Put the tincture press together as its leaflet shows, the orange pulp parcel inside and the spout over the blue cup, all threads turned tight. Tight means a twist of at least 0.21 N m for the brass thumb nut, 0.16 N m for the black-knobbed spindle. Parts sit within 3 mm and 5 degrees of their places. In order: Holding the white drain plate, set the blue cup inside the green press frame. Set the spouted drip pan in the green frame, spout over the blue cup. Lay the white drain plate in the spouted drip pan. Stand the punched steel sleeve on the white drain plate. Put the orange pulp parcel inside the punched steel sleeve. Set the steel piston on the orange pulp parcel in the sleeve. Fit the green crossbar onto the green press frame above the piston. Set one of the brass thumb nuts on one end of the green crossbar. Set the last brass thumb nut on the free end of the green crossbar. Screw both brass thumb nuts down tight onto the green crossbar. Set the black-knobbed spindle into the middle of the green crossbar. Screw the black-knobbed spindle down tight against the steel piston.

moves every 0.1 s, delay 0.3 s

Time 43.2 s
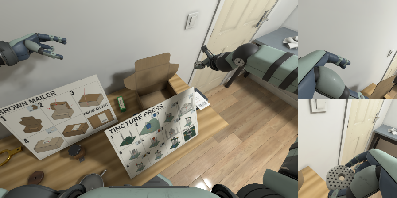C554 R568604384456579544570500571036t513505604i513571605m505538553r492536547e605551287 L429562344587544523522507403070t513503605i519421607m505419605r491466556e375566244 E500554

L519548495499505507500t500501500i500496498m501500500r501500500
L519548494499505508500t500504499i500500499m500498500r500500501
L519548494499505508500i500499499r500500501
L519548495499505507500i500498499
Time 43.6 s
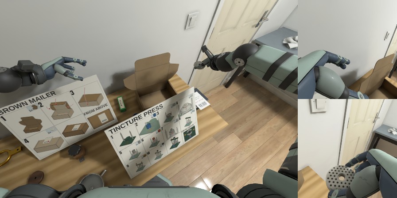C554 R568604384456579544570500571036t513505604i513571605m505538553r492536547e605551287 L437584342583554515513507401066t513498605i520418606m505421605r491466555e375569244 E500554

L519548495498505507500i500497498
L519548495498505507500i501497498e507494527
L520548495499505507500t500492501i500496499m500504500r500500499
L520548494499505507500t500482501i500501500m500508500r500500497
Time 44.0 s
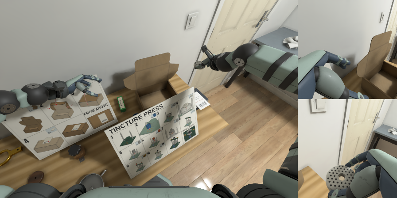C554 R568604384456579544570500571036t513505604i513571605m505538553r492536547e605551287 L445605339577563507505506400069t513502604i519421607m505420605r492466556e375567249 E500554

L519548494499505507500t500501500i500495498m500499500r500501500
L519548494499505507500i501497498r500500501
L518546495499505507500i501495498
L518545495499505507500i501496498
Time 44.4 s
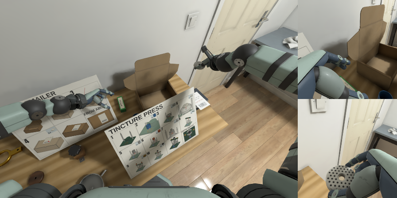C554 R568604384456579544570500571036t513505604i513571605m505538553r492536547e605551287 L454627337571571500496503400060t513495605i519421607m505423605r492466555e379565261 E500554

L515536496499504506500i500496498
L510525497499503504500i500496498
L505514497t500493501i500495499m500503500r500500499
Lt500484501i499500500m500508500r500500497
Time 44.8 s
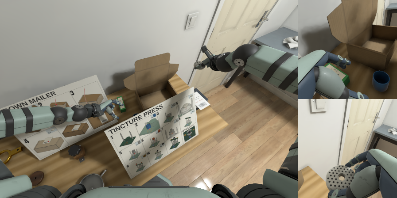C554 R568604383456579544570500571036t513505604i513571605m505538553r492536547e605551287 L461648335562578493488501401068t513501605i520421607m505420605r492466556e386568276 E500554

L500500499t501475499i500506501m500512499
Lt500506499i500500499m500497500r500500501
hold
Li501496498
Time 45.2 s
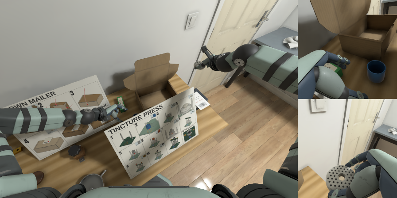C554 R567604383456579544570500571036t513505604i513571605m505538553r492536547e605551287 L464656334559580490485499401062t513496605i520419607m505422605r492466555e389571282 E500554

Lt500506499i500497499m500501500
L506501500500501500500t500497500i500500499m500505500
L515504501500502500500i500504500
L523506503501503500500
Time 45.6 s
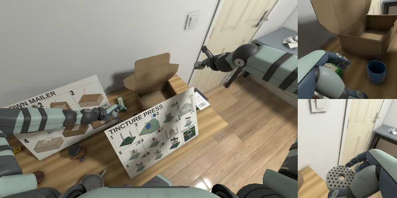C554 R568604383456579544570500571036t513505604i513571605m505538553r492536547e605551287 L464656334559580491485499401066t513499605i520420606m505420605r492466555e390571282 E500554

L528508504501503500500i500505500
L527510503500503500500t500497500i500501500m500502500e520512519
L524511501500503500500t500494500i500501500m500503500r500500498e517513515
L517512499t500498500i500502500m500503500r500501500
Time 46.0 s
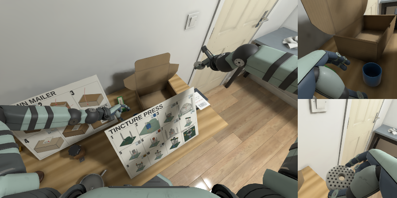C554 R568604383456579544570500571036t513505604i513571605m505538553r492536547e605551287 L470658335559580489483500402060t513497605i520422606m505425605r492466555e394572287 E500554

L511513498t500496500i500506500m500506500r500500501
L506509499t500494500i500509500m500508500r500500501
Lt500491500i500510500m500510500
L500500499t500489500i500511500m500511500
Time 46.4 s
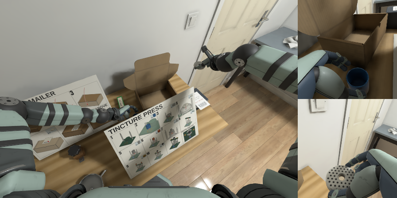C554 R567604383456579543570500571036t513505604i513571605m505538553r492536547e604551287 L480663336559580487479499402054t513493605i520424606m505428605r492466554e400577293 E500554

Lt500493500i500511500m500502500
Lt500499499i500500499m500501499
Lt500495499i500499499m500502498r500500498
Lt500495499
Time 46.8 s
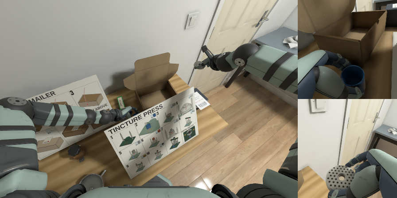C554 R567604383456579544570500571036t513505604i513571605m505538553r492536547e605551287 L481665336559580487479500402039t513487605i520435606m505436606r492466556e402579294 E500554

Li500502500m500504500r500500497
Lm500504500
Lr500500498
Lr500499498
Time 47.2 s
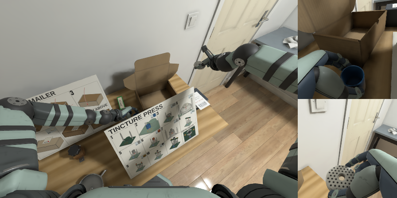C554 R567604383456579544570500571036t513505604i513571605m505538553r492536547e605551287 L481665336559580487479500402039t513487605i520435605m505436605r492466554e402579294 E500554

L500498498
hold
hold
R500497499 L499498499
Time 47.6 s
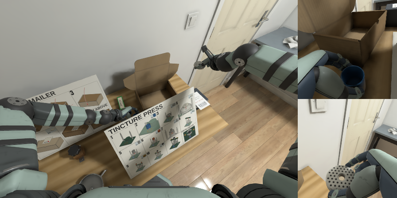C554 R567604383456579544570500571036t513505604i513571605m505538553r492536547e605551287 L481665336559580487479500402039t513488604i520436605m505436606r492466551e402579294 E500554

R500489499 L499489499
R500481499499500499500 L499479498
R500478499 L496470497500499500500
R499481499 L491464497500497501500
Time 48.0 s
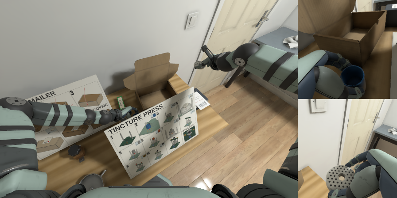C554 R568603383456579543570500571036t513505604i513571605m505538553r492536547e605551287 L481664336559580487479500402039t513488604i520436605m505436606r492465551e402578294 E500554

R499489498 L485460497500495501500
L481457497499493501500
L479455497499492501500
L479455498500493501500e481478472
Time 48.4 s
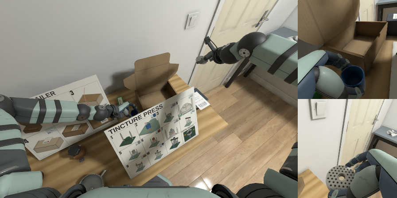C554 R568595384457579543570500571036t513505604i513571605m505538553r492536547e603547286 L479651335558580489482500402039t513488604i520436605m505436606r492465551e398570291 E500554

L480458497500493501500t501494500i499502500
L482462497499494501500m500504499
L486471498499495501500r500500499
L491481499t500494499
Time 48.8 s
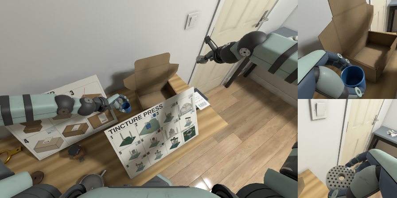C554 R568595383457579543570500571036t513505604i513571605m505538553r492536547e603547286 L470632335558581495493499400039t513488604i520436605m505436606r492465551e389559279 E500554

L496490499500499501500
hold
hold
hold
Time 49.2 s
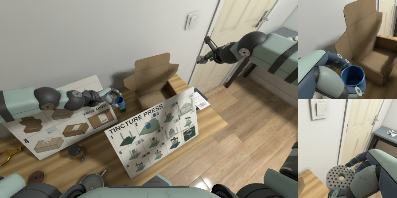C554 R568595384457579543570500571036t513505604i513571605m505538553r492536547e603547286 L464621335558582498500498400039t514487605i520436605m505436606r492465550e385553271 E500554

B499500501
B494500508
B483501520
R499497497500500500500 B471502534
B460502547
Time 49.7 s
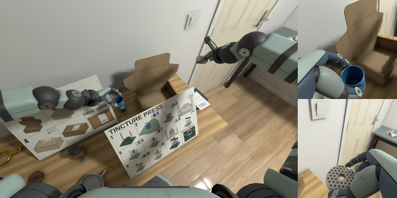C554 R568596384457579543570500571036t513505604i513571605m505538553r492536547e603547286 L464621335557582498500498400039t513487604i520436605m505436606r492465550e385553270 E500554

B451502558
R498498495 B444502566
B440502571
B439501573
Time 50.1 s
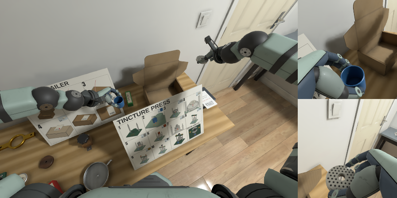C555 R567596382456579542570501571036t513505604i513571605m505538553r492536547e603546283 L464621333557582498500498400039t513487604i520436605m505436606r492465550e384553268 E500554

B441501571
B445501567
B450501560
B459501549
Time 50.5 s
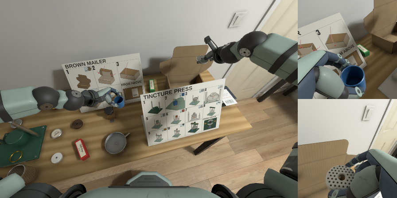C554 R568595383457580543570500571036t513505604i513571605m505538553r492536547e604546286 L465621334557582498500498400039t513487604i520436605m505436606r492465550e386553270 E500554

B469501537
B480501524
B492501510
hold
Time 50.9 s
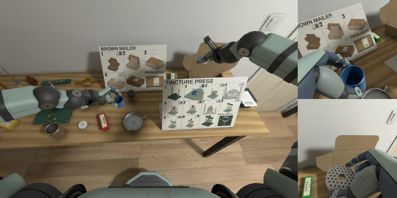C554 R568595384457579543570500571036t513505604i513571605m505538553r492536547e604547288 L465621336557582499500498400039t513487604i520436605m505436606r492465550e386553272 E500554

hold
Lt499494500i500502500
hold
hold
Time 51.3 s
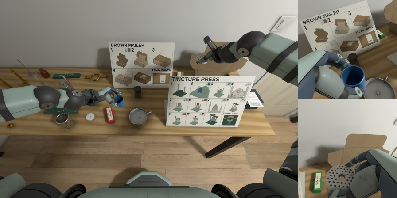C554 R568596385457579543570500571036t513505604i513571605m505538553r492536547e603547288 L464621336557582499500498400039t513487604i520436605m505436606r492465550e386553272 E500554

hold
hold
hold
hold
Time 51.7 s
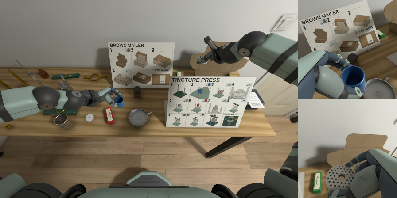C554 R568595383457579543570500571036t513505604i513571605m505538553r492536547e603546286 L464621335557582498500498400039t513488605i520436606m505436606r492465550e385553270 E500554

L490503500500496500500
L477507501500492500500
L465511503500488500500
L456515505500484500500
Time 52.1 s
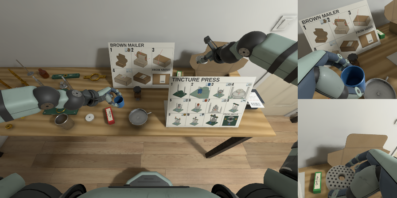C554 R568596384457580542570500571036t513505604i513571605m505538553r492536547e603546286 L464621335557582498500498400039t513488605i520436606m505436606r492465550e385553270 E500554

L452517506500482500500
L452517506500482500500
L452517506500483500500
L453517506500483501500
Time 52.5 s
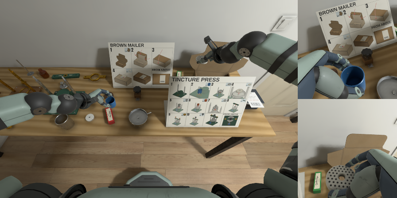C554 R568595384457579543570500571036t513505604i513571605m505538553r492536547e603546286 L450626337557582508517498402039t513488605i520436606m505436606r492465550e380558263 E500554

L452517506500482501500
L452517506500482500500
L452517506500482500500
L453517506501482501500
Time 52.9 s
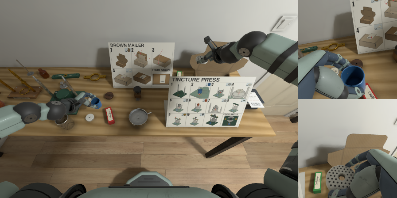C554 R568596384457579542570500571036t513505604i513571605m505538553r492536547e603547286 L429634340552582522542498409039t513488605i520436606m505436606r492465550e376566254 E500554

L453517506500482501500
L453517506500482500500
L453516507501482500500
L453517506500482500500
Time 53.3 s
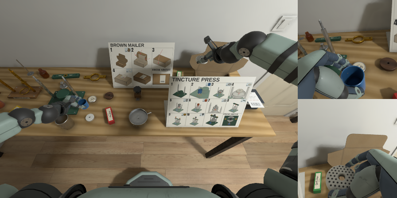C554 R568596384457579543570500571036t513505604i513571605m505538553r492536547e603547287 L408641344544582536565498424039t513488605i520436606m505436606r492465550e375570250 E500554

L454516507500483500500e505498520
L455516507500483501500e507499523
L456516506500483501500e508501526
L460513506500484500500t501493499e508504524
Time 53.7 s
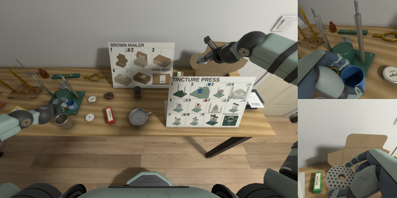C554 R568596384457580543570500571036t513505604i513571605m505538553r492536547e603547287 L386649347533582546583498445039t513488605i520436606m505436606r492465550e376570254 E500554

L470510504500488500500e508504520
L481506502500492500500
L491502500t500494499
L498500499500499501500
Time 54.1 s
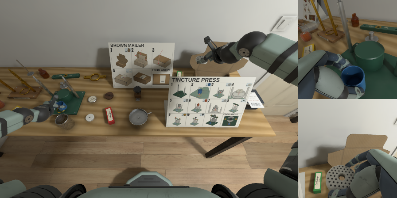C554 R568596384457580543570500571036t513505604i513571605m505538553r492536547e603547286 L367657351520583553594498467039t513487605i520436606m505436606r492465550e379571263 E500554

hold
hold
hold
hold
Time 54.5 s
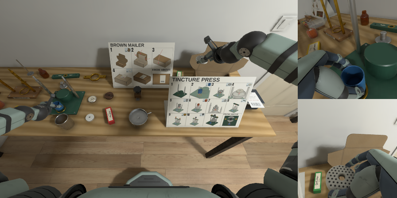C554 R568595384457580543570500571036t513505604i513571605m505538553r492536547e603546286 L361659351516583554596498474039t513487604i520436606m505436606r492465550e381571266 E500554

L501498499
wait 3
L501503498502500500500
L501507497503500501500
L501507498
L501505499501500500500
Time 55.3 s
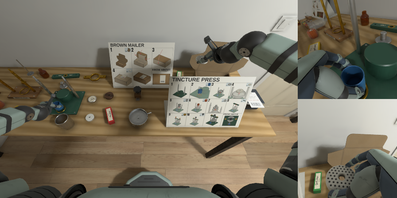C554 R568595384457580543570500571036t513505604i513571605m505538553r492536547e603546286 L361659351516583554596499474039t513487604i520436606m505436606r492465550e381571267 E500554

L500504499
L500504498
hold
L501500499
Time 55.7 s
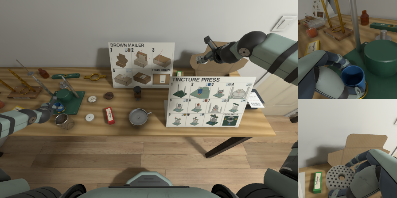C554 R568595384457580543570500571036t513505604i513571605m505538553r492536547e603546286 L361662351515581556596500474039t513487604i520436606m505436606r492465550e381573268 E500554

hold
hold
Lt500496500
Lt500499500i500501500m500501500
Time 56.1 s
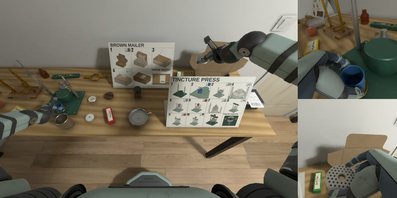C554 R568595384457579543570500571036t513505604i513571605m505538553r492536547e603546286 L361663351515581556596500474039t513487604i520436606m505436605r492465550e381573268 E500554

Lt500501500i500499500m500499500
hold
Lt500501500i500498500m500499500
L500497498t500501500m500499500
L499489494t500503500i500497500m500497500
L499480489t500506500i500493500m500492500r500500502
L503476487t500507500i500492500m500491500r500501503
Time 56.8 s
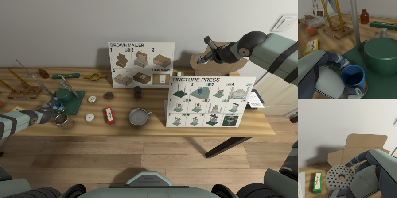C554 R568596384457580542570500571036t513505604i513571605m505538553r492536547e603546286 L361663351515581556596500474042t513489604i520434606m506435605r492465550e381573268 E500554

L510478488499500500500t499496500i500503500m500502500r500501505
L525484492498500499500t500495500i500502500m500504500
L539489497498501498500t500492499i500504499m500506499r500500501
L548491498497501498500t500499500i500499500m500501500r500500501
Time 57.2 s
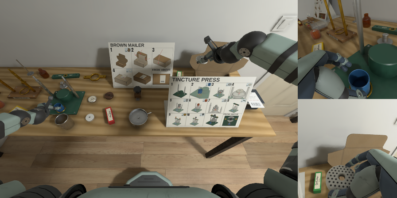C554 R568595384457579543570500571036t513505604i513571605m505538553r492536547e603546286 L362655347515581556597500474055t513495605i520427606m506427606r492466552e378571261 E500554

L553491498496500498500t500498500i500503500m500502500
L554492497497500497500t500498500i500502500
L554494496497501497500t500494500i500503500m500503500r500500498
L554496495496501497500t500499500m500501500r500500501
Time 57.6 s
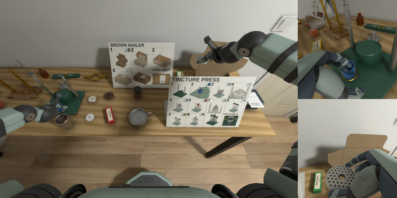C554 R568596384457580542570500571036t513505604i513571605m505538553r492536547e603546286 L379651346518583553596496473044t513488604i520431605m506433605r492466555e378568259 E500554

L554498496496501498500r500500501e524492539
L554501496496501498500
L554504495496500497500
L553506494496500497500
